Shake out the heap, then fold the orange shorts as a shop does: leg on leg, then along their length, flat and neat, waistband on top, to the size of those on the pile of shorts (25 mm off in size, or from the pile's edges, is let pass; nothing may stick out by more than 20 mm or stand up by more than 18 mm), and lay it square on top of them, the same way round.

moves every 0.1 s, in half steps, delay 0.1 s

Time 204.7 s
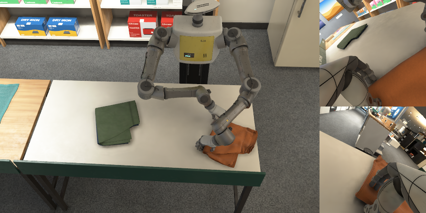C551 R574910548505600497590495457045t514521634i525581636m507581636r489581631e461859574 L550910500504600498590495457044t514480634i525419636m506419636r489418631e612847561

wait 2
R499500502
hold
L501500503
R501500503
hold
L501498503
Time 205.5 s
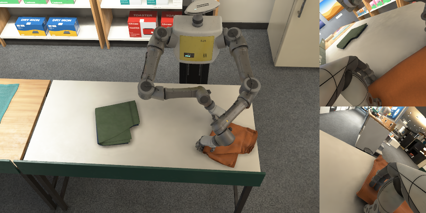C551 R574910548505600497590495457044t514521634i525581635m506581635r489581631e461859574 L550911500504600498590495457044t514479634i525419636m506419636r489418631e611847561

R499500502m500501500
Lt500501501
hold
R500502500m500501500 L501502503
R500504500 L501504503
hold
R501502503 L500502504t500501500
L500504504
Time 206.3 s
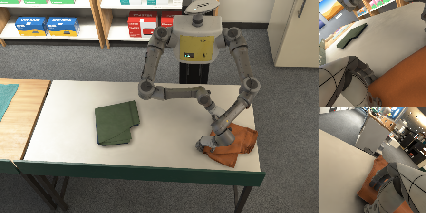C551 R574911548505600497590494457044t514521634i525581635m506581635r489581631e461859574 L550911500504600498590495457044t514479635i525419636m506419636r489418631e611848561

R499504502 L501504503
R499504502i501500500 L501504503
L501504503t500501500
R499504502 L501506503
R499506502 Lt500501499
Ri500501500
hold
Rm500501501
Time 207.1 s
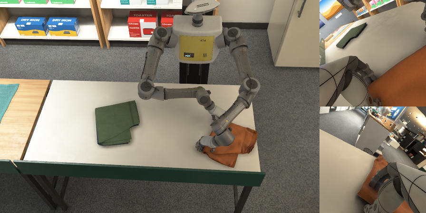C551 R574911548505600497590494457044t514521634i525581635m506581635r489581631e461860575 L550912500505600497590495457045t514480633i525419636m506419636r489418631e611848561

Ri500501500
hold
Lt500500501
Rt500502501i500497501m500498501r500496500 Lt500498501i500504500m500504500r500503500
Rt501504501i500496501m500496501r500495500 Lt500496501i500506500m500505500r500505500
Ri500495500r500495500 Li500506500m500505500
Rt501505500i500493500m500495500r500495500 Lt501496500i500506500m500505500r500505500
R499506502502500501500t501505500i500493500m500495500r500495500 L500504504t501495500i500506500m500505500r500505500
Rt501505500m500495500r500495500 Li500506500m500506500
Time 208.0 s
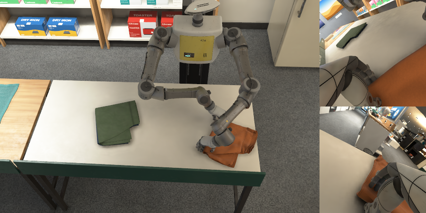C551 R574911548505600497590494457036t514525634i525576636m506577635r489575631e461860575 L550911499505600497590494457036t514478634i525426636m506426636r489424631e611848561

Rt501505500i500492499m500495500r500495500 L500504504t501494500i500507500m500506500r500505500
Rt501505500i500491499m500495500r500495500 Lt501494500i500507500m500506500r500505500
R496504502t501506500m500495500r500495500 Lt501496500i500507500m500506500
Ri500493499m500495500r500495500 L500504504t500498499i500508499m500506499r500505500
R498506503t501506499i499493499m500495500r500495500 Li500509499m500507499r500505500
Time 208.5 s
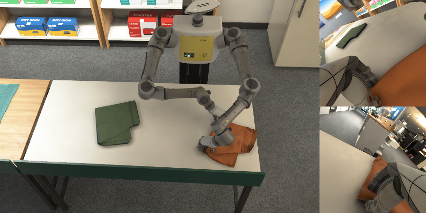C551 R574911548506600497590494457023t515531635i525569636m506572635r489567631e461860575 L550911500505600497590495457028t514477635i525434637m506433636r489431631e611848561

Rt501507499i499493499m500495500r500495500 L501504503i500509499m500506499
Ri499493500m500495500r500494500 Li499508499m500506500r500505500
Ri500499500m500495500r500494500 Li499508499m500505500r500505500
Rt500501500m500494500r500494499 Li500507499m500505500r500505500
R496506502i500500499m500497500r500493499 Li500506499m500506500r500505500
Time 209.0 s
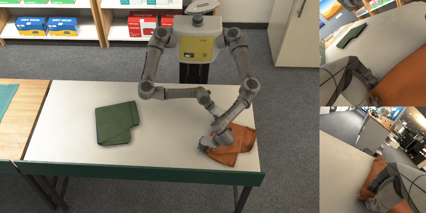C551 R575911548506600497590494457017t516533635i525565637m507567636r489562632e461860575 L550911500505600498590495457019t514478634i525443636m506441636r489438631e611848561

Rt502519494i498486496m500495497r500498499 Lm500505500r500505500
Rt504536485i497477492m499490495 Lm500506500r500505500
R498504503t506547475i496472487m499487493 Lt502479496i497510496m500505497r500506500
Rt506541477r500491496 Lt504462488i494519491m499509494
R499506502t505539478r500491496 Lt507450479i492525486m499512491
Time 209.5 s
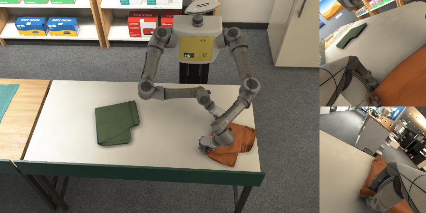C551 R574911548505600497590494457005t517540633i525560635m506563634r489562632e461860574 L550911500505600497590495457013t514477634i525448635m507447636r489446631e611848561

Rt505539479i496474488m500490496 Lt506455480m499514492
Rt505539478i497474487m500490496 Lt505459481
Rt505539478i496473487 Lt505459480m501515492
Rt505540478m500489496 L501504503t505458480m501516492
Rt505540478 Lt505458480
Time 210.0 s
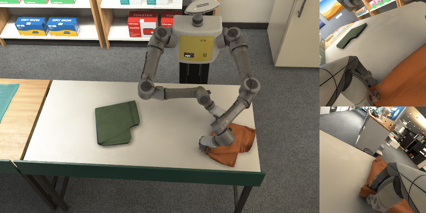C551 R574911548505600497590494457004t517541633i525561636m506562634r488560632e461860574 L550911500504600498590495457003t516466633i525448635m505447636r489448631e611848561

Rt505540478 Lt506458480
Rt505541478i495473487m499489495 Lt506457479
R498504503t505541478 Lt506457479
Rt506541478 Lt506457479
R499506502t506541477i495472486m500488495 L501502503t506457479
Rt506541477 Lt506457479
Rt506541477 Lt506457479
R499504502t506541477 L502504501t506457479
Rt506541477i495471486 Lt506457479
Rt506541477 Lt506457479
Rt506541477 Lt506457478
Rt506542477 Lt506457478
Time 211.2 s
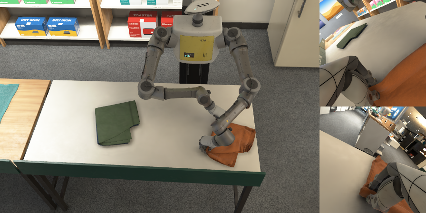C551 R574911548505600497590494457004t517541633i525561636m506561634r488559632e461860574 L550911500504600498590495457003t516466633i525447635m505446637r489448632e611848561

Rt506542476m499488494 Lt506457478
Rt506542476 Lt506457478
Rt506542476 Lt506457478
R501500503t506542476 L501500503t506457478
R502494501t506542476 L502492501t506457478
R504486500501500503500t506542476 L504484500t506457478
R504478500t506542476 L507476500501500503500t506457479m500517490
R506472501502500504500t506542476 L507470500t506457479
R507470500t506542476 L507468500501500503500t506457479
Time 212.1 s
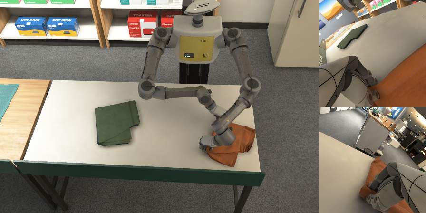C551 R575908547504600498590495457004t517541633i525561636m506561634r488559631e462857574 L551909499504600498590496457003t516465633i525447635m505446637r489448632e612847561

R507468500501500503500t506542476 L506468501t506457478
R505468499501502503500t506542476 L506470501501500503500t506457478
R505468499502502504500t506542476 L504468500t506457478
R507470500t506542476 L505470499502500501500t506457478
R506474501501500503500t506542476 L505472499502500501500t506457478
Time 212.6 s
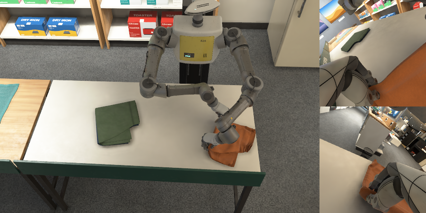C551 R577900546501600500590499456004t517541633i525561636m506561634r488559631e466849571 L553900498501600499590498457003t516465633i525447635m505446637r489448632e614843561

R503476502t506542476 L504478500t506457478
R502482501t506542476 L503484502t506457478
Rt506542476 Lt506457478
Rt506542476 L498496503t506457478
Rt506542476 Lt506457478
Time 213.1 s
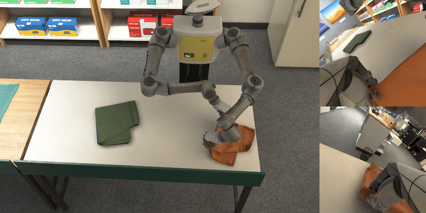C551 R578896546500600500590500456004t517541633i525561636m506561634r488559631e467847571 L554897498501600500590499457003t516465633i526447635m505446637r489448632e614841561

Rt506542476 Lt506457478
Rt506542476 Lt506457478
Rt506542476 Lt506457478
Rt506542476 Lt506457478
Rt506542476 L497496505t506457478
Rt506542476 Lt506457478
Rt506542476 L500498504t506457478
Rt506542476 Lt506457478
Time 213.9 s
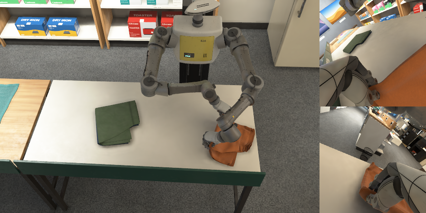C551 R578896546500600500590500456004t517541633i525561636m506561634r488559631e467847571 L553896498501600500590499457003t516465633i526447635m505446637r489448632e614841561

R499496502t506542476 L501496503t506457478
R502488501t506542476 L501488503t506457478
R503478502499500502500t506541476 L502478501t506457478
R504472500t506541476 L503472502t506457478e489484498
R504470500t506542476 L503468502501500503500t506457478e489482498
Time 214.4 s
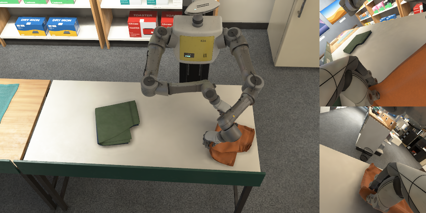C551 R578894546500600500590500456004t517541633i525561636m506561634r488559631e468845570 L554895498501600500590499457003t516465633i526447635m505446637r489448632e614840561

R504468500t506542476 L504466500t506457478e486478496
R504466500t506542476 L505466499500500500500t506457478e487484499
R504464498t506542476 L505464499t506457478e488484497
R505462499t506542476 L506462501t506457478
R504460500t506542476 L506460501t506457478
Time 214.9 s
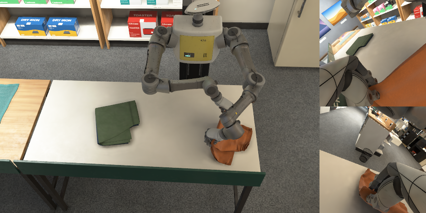C551 R580886545500600500590500457004t517542633i525561636m506561634r488559631e469839570 L556886497500600500590500457003t516465633i526447635m505446637r489448632e615835561

R504456500t506541476 L504458500t506457478
R504458500t506541476 L504456500t506457478
R504456500t506542476e505468499 L504456500500500500500t506457478
R502454501t506542476 L506456501t506457478
R502452501t506542476 L505454503t506457478
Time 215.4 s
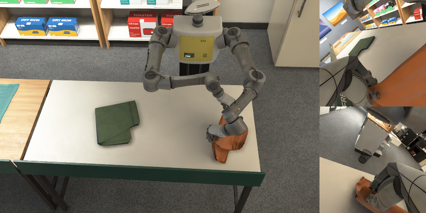C551 R581876544500600500590500457004t517542633i525561636m506561634r488559631e471832569 L557876496500600500590500457003t516465633i526447635m505446637r489448632e614830561

R501454503t506542476m499487494 L503452502t506457478
R499450502500498500500t506541476 L502450501t506457478
R498446503t506541476m500487494 L502446501500498500500t506457478
R498444503500498500500t506542476 L502444501t506457478
R498442503500498500500t506542476 L503442502500498500500t506457478
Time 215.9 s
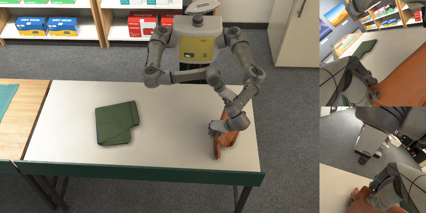C551 R581864544500600500590500457004t517541633i525561636m506561635r488559631e472824570 L559864495499600500590501457003t516465633i526447635m505446637r489448632e612823561

R498440503500498500500t506542476i495470485 L501442503500498500500t506457478
R499442502500498500500t506542476 L502442504498496499500t506457478e472460504
R501446503t506542476 L502446504t506457478e469462505
R500452504500498500500t506542476 L505450503t506457478
R500456504500496500500t506542476i495470485 L502458504500498500500t506457478
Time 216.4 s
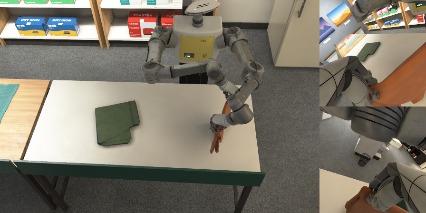C551 R582850544500600500591500459004t517541633i525561637m507561635r488559631e473816571 L560850495499600500591501459003t516465633i526447635m505446637r489448632e608814562

R500464504500492500500t506542476 L504466505500492500500t506457478
R500470507500488500500t506542476 L510472506500488500500t506457478
R502476513500486500500t506542476e503488502 L523476509500484500500t506457478
R503476518499482502500t506542476 L532478513500482500500t506457478
R504478524499480502500t506542476 L539480517500480500500t506457478
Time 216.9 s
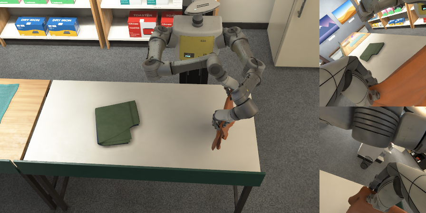C551 R582841545500600500594500467003t517542633i525561637m507561635r488559631e474811571 L562841495499600500594501467003t516465633i526447635m505446637r489448632e611810563

R507480527500480500500t506542476 L544480520500480500500t506457478
R506484529500482500500t506542476 L547484519500482500500t506457478e564496518
R504484528500482500500t506542476 L547486519500482500500t506457478
R503488525500482500500t506542476 L545488518500482500500t506458478
R505490522501482498500t506542476 L542492516500482500500t506458478
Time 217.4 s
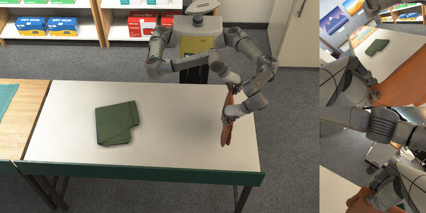C551 R584837552499600500599501485003t517542633i525561637m507561635r488559631e476810571 L575837499499600500599501485002t516465633i526447635m505446637r489448632e634809569

R505496519500484500500t506542476 L538496514500482500500t506458479
R504498516500484500500t506542476 L537498513500484500500t506458479
R504498516500484500500t506542476 L534496514500486500500t506458479
R505496515500486500500t506542476 L531496514500486500500t506458479
R506498513500488500500t506542476 L529498513500488500500t506458479
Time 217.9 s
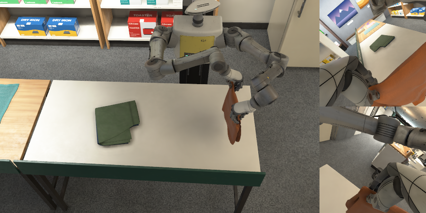C551 R585836555499600500600501499003t517542633i525561637m507561635r488559631e478811571 L585836502499600500600501498002t516465633i526447636m505446637r489448632e645810574

R504498512500488500500t506542476 L529498510500488500500t506458479
R504498512500488500500t506542476 L527498509500488500500t506458479
R504498512500488500500t506542476 L525498513500488500500t506458478e525498517
R504498509500490500500t506542476 L525498513500490500500t506458478e521494515
R504498509500490500500t506541477 L523498512498490499500t506458478
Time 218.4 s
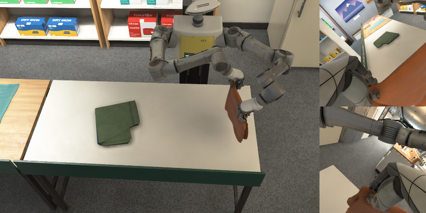C551 R587837558499600500599501511003t517542633i525561637m507561635r488559631e482813571 L593837505499600500599501511002t516465633i526446636m505446637r489448632e655810581

R505498508500490500500t506541477 L520498510498490499500t506458479
R503500507500490500500t506541477 L520500510500490500500t506458479
R503500507500492500500t506542476 L519500507500492500500t506458478
R501500505500494500500t506542476 L515498507500492500500t506458478
Rt506541476 L506496506t506458478
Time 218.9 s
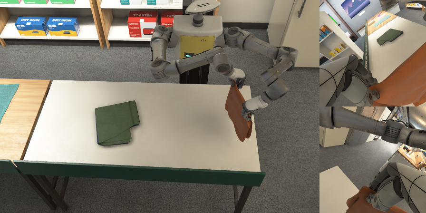C551 R589837559499600500598501518003t517542633i525561637m507561635r488559631e484814570 L599837506499600500598501518002t516465633i526446636m505446637r489448632e659810584

Rt506541476 Lt506458478
Rt506541476 L498498503t506458478
R498496503t506541477 Lt506458478
Rt506541476 Lt506458478
Rt506541476 Lt506458478
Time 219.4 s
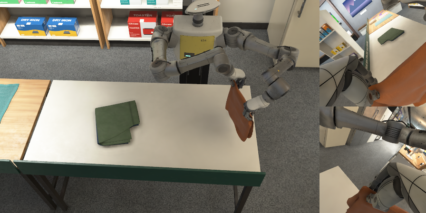C551 R589837559499600500598501520003t517542633i525561637m507561635r488559631e484814570 L600837507499600500598501520002t516465633i526446636m505446637r489448632e661810585

Rt506541476 Lt506458478
Rt506542476 Lt506458478
Rt506542476 Lt506458478
Rt506541476 Lt506458478
Rt506542476i494470485 Lt506458478
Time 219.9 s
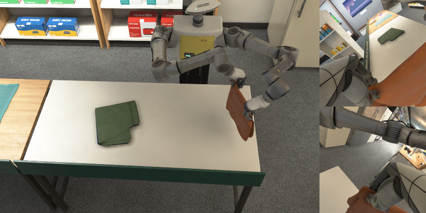C551 R589837559499600500598501520003t517542633i525561637m507561635r488559631e484814570 L600837507499600500598501520002t516465633i526446636m505446637r489448632e661810585

Rt506541476 Lt506458478
Rt506542476 Lt506458478
Rt506542476 Lt506458478
Rt506542476 Lt506458478
Rt506542476m498486493 Lt506458478
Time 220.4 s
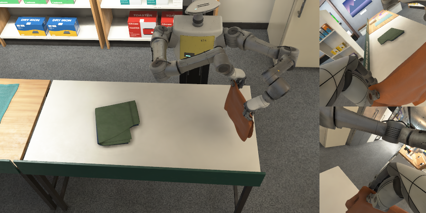C551 R589837559499600500598501520003t517542633i526561637m507562635r488559631e484814570 L600837507499600500598501520002t516465633i526446636m505446637r489448632e661810585

Rt506542476 Lt506458478
Rt506542476 Lt506458478
Rt506542476 Lt506458478
Rt506542476 Lt506458478
Rt506542476 Lt506458478
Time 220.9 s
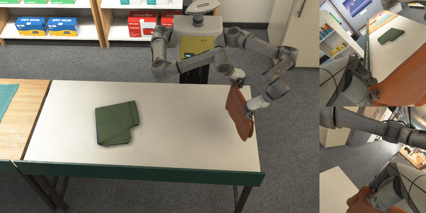C551 R589837559499600500598501520003t517542633i526561637m505561635r488559631e484814570 L600837507499600500598501520002t516465633i526446636m505446637r489448632e661810585

Rt506542476 Lt506458478
Rt506542476 Lt506458478
Rt506542476 Lt506458478
Rt506542476 Lt506458478
Rt506542476 Lt506458478
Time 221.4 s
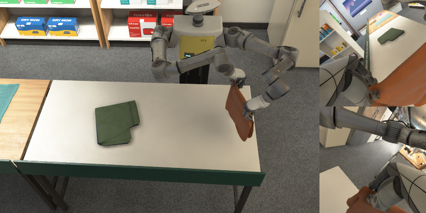C551 R589837559499600500598501520003t517542633i526561637m505561635r488559631e484814570 L600837507499600500598501520002t516465633i526446636m505446637r489448632e661810585

Rt506542476 Lt506458478
Rt506542476 Lt506458478
Rt506542476 Lt506458478
Rt506542476 Lt506458478
Rt506542476 Lt506458478
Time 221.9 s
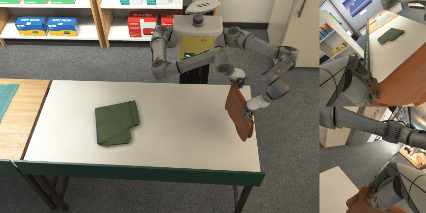C551 R589837559499600500598501520003t517542633i526561637m505561635r488559631e485814570 L600837507499600500598501520002t516465633i526446636m505446637r489448632e661810585

Rt506542476 Lt506458478
Rt506542476 Lt506458478
Rt506542476 Lt506458478
Rt506542476 Lt506458478
Rt506542476 Lt506458478
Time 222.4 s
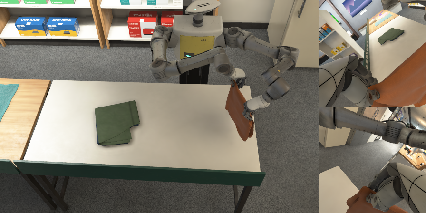C551 R589837559499600500598501520003t517542633i526561637m505561635r488559631e485814570 L600837507499600500598501520002t516465633i526446636m505446637r489448632e661810585

Rt506542476 Lt506458478
Rt506542476 Lt506458478
Rt506542476 Lt506458478
Rt506542476 Lt506458478
Rt506542476 Lt506458478
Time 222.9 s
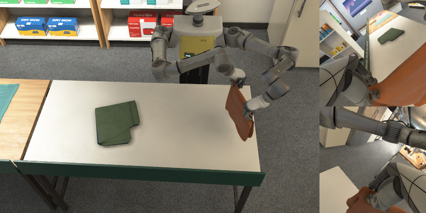C551 R589837559499600500598501520003t517542633i526560637m505561635r488559631e485814570 L600837507499600500598501520002t516465633i526446636m505446637r489448632e661810585

Rt506542476 Lt506458478
Rt506542476 Lt506458478
Rt506542476 Lt506458478
Rt506542476 Lt506458478
Rt506542476 Lt506458478
Rt506542476 Lt506458478
Rt506542476 Lt506458478
Rt506542476 Lt506458478
Rt506542476 Lt506458478
Rt506542476 Lt506458478
Rt506542476 Lt506458478
Rt506542476 Lt506458478
Rt506542476 Lt506458478
Rt506542476 Lt506458478
Rt506542476 Lt506458478
Rt506542476 Lt506458478
Rt506542476 Lt506458478
Rt506542476 Lt506458478
Rt506542476 Lt506458478
Rt506542476 Lt506458478
Rt506542476 Lt506458478
Rt506542476 Lt506458478
Rt506542476 Lt506458478
Rt506542476 Lt506458478
Rt506542476 Lt506458478
Rt506542476 Lt506458478
Rt506542476 Lt506458478
Rt506542476 Lt506458478
Rt506542476 Lt506458478
Rt506542476 Lt506458478
Rt506542476 Lt506458478
Rt506542476 Lt506458478
Rt506542476 Lt506458478
Rt506542476 Lt506458478
Rt506542476 Lt506458478 B500498500
Rt506542476 Lt506458478 B499492500
Rt506542476 L496496502t506458478 B497483500
Rt506542476 Lt506458478 B496475500
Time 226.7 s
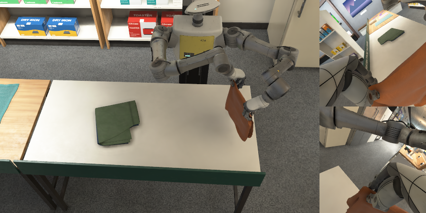C551 R587837560499600500598501520003t517542633i526561637m505561635r488559631e481814571 L598838507499600500598501520002t516465633i526446636m505446637r489448632e657810586

Rt506542476 Lt506458478 B495467500
Rt506542476 Lt506458478 B494461500
Rt506542476 Lt506458478 B493454501
Rt506542476 Lt506458478 B492448501
Rt506542476 Lt506458478 B492442501
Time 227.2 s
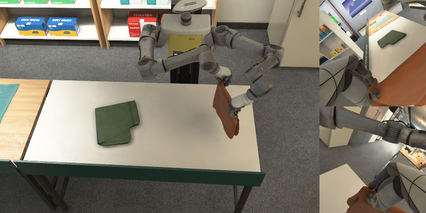C551 R565837565499600500598501520003t517542633i526561637m505561635r488559631e460814576 L576837512499600500598501520002t516465633i526446636m505446637r489448632e636810591

Rt506542476 Lt506458478 B491437500
Rt506542476 Lt506458478 B490434500
Rt506542476 Lt506458478 B489430500
Rt506542476 Lt506458478 B489428500
R500498504t506542476 Lt506458478 B489427501
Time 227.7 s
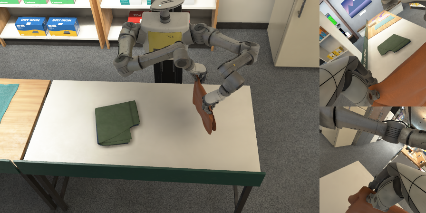C551 R534837572499600500598501520003t517542633i526561637m505561635r488559631e433814582 L545837519499600500598501520002t516465633i526446636m505446637r489448632e609810597

Rt506542476 Lt506458478 B489427501
Rt506542476 Lt506458478 B489427500
Rt506542476 Lt506458478 B490428500
Rt506542476 Lt506458478 B490430501
Rt506542476 Lt506458478 B490434501
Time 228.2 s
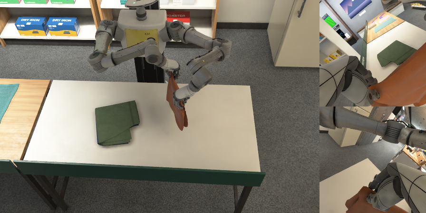C551 R493837581499600500598501520003t517542633i526561637m505561635r488559631e389814591 L504837528499600500598501521002t516465633i526446636m505446637r489448632e565810607

Rt506542476 Lt506458478 B490437500
Rt506542476 Lt506458478 B491442500
Rt506542476 Lt506458478 B492448500
Rt506542476 Lt506458478 B493454500
Rt506542476 Lt506458478 B494461500
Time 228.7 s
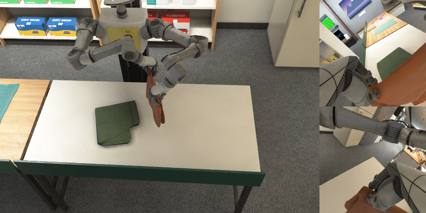C551 R465837588499600500598501520003t517542633i526561637m505561635r488559631e360814598 L476837535499600500598501521002t516465633i526446636m505446637r489448632e536810614

Rt506542476 Lt506458478 B496468501
Rt506542476 Lt506458478 B497475500
Rt506542476 Lt506458478 B498483500
Rt506542476 Lt506458478 B498491500
Rt506542476 Lt506458478
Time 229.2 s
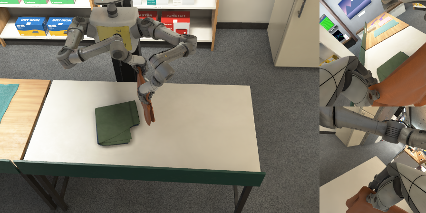C551 R453837590499600500598501520003t517542633i526561637m505561635r488559631e350814600 L464837537499600500598501521002t516465633i526446636m505446637r489448632e525810616

Rt506542476 Lt506458478
Rt506542476 Lt506458478
Rt506542476 Lt506458478
Rt506542476 Lt506458478
Rt506542476 Lt506458478
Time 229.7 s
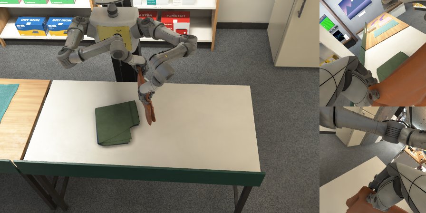C551 R454837590499600500598501520003t517542633i526561637m505561635r488559631e349814600 L465837537499600500598501521002t516465633i526446636m505446637r489448632e525810616

Rt506542476 Lt506458478
Rt506542476 Lt506458478
Rt506542476 Lt506458478
Rt506542476 Lt506458478
Rt506542476 Lt506458478
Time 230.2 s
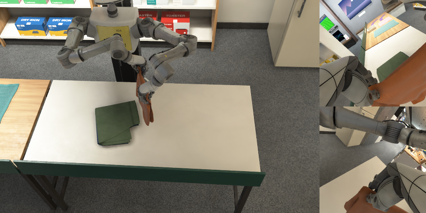C551 R454837590499600500598501520003t517542633i526561637m505561635r488559631e349814600 L465837538499600500598501521002t516465633i526446636m505446637r489448632e525810616

Rt506542476 Lt506458478
Rt506542476 Lt506458478
Rt506542476 Lt506458478
Rt506542476 Lt506458478
Rt506542476 Lt506458478
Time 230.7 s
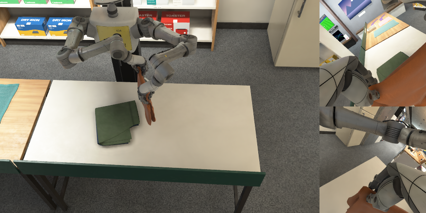C551 R453837590499600500598501520003t517542633i526561637m505561635r488559631e349814600 L465837538499600500598501521002t516465633i526446636m505446637r489448632e525810616

Rt506542476 Lt506458478
Rt506542476 Lt506458478
Rt506542476 Lt506458478
Rt506542476 Lt506458478
Rt506542476 Lt506458478
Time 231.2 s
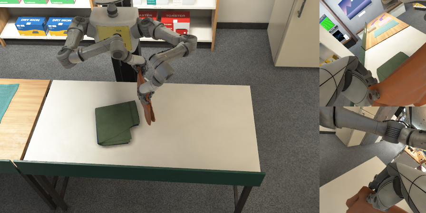C551 R453837590499600500598501520003t517542633i526561637m505561635r488559631e349814600 L465837538499600500598501521002t516465633i526446636m505446637r489448632e525810616

Rt506542476 Lt506458478
Rt506542476 Lt506458478
Rt506542476 Lt506458478
Rt506542476 Lt506458478
Rt506542476 Lt506458478
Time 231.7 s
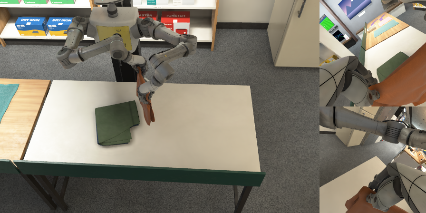C551 R453837590499600500598501520003t517542633i526561637m505561635r488559631e349814600 L465837538499600500598501521002t516465633i526446636m505446637r489448632e525810616

Rt506542476 Lt506458478
Rt506542476 Lt506458478
Rt506542476 Lt506458478
Rt506542476 Lt506458478
Rt506542476 Lt506458478
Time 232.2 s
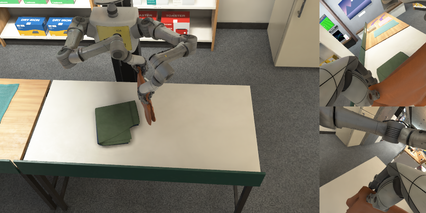C551 R453837590499600500598501520003t517542633i526561637m505561635r488559631e349814600 L465837538499600500598501521002t516465633i526446636m505446637r489448632e525810616

Rt506542476 Lt506458478
Rt506542476 Lt506458478
Rt506542476 Lt506458478
Rt506542476 Lt506458478
Rt506542476 Lt506458478
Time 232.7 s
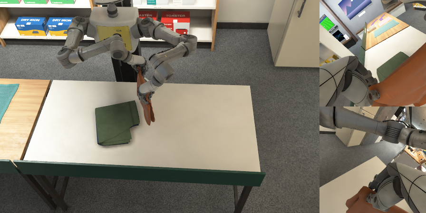C551 R453837590499600500598501520003t517542633i526561637m505561635r488559631e349814600 L465837538499600500598501521002t516465633i526446636m505446637r489448632e525810616

Rt506542476 Lt506458478
Rt506542476 Lt506458478
Rt506542476 Lt506458478
Rt506542476 Lt506458478
Rt506542476 Lt506458478
